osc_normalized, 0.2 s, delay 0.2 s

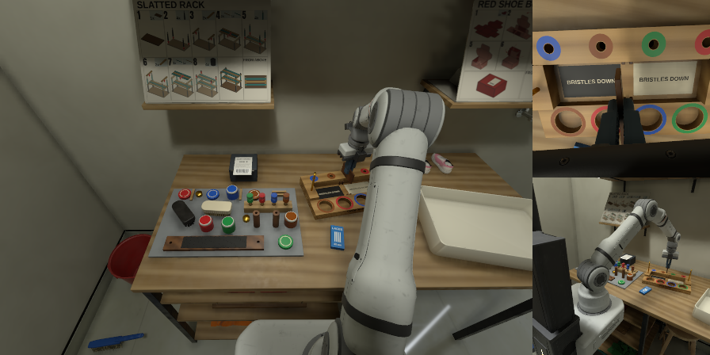R 671 -170 130, 0 0 -100, 24 -97 0, 5. Base. Head 0 44. Camera 6 149 733, 72 0 -69, 0 -100 0

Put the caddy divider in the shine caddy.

[0.004, 0.001, -0.036, 0.003, 0.003, -0.007, 0.99, 0.000, 0.000, 0.000, 0.000, 0.000]
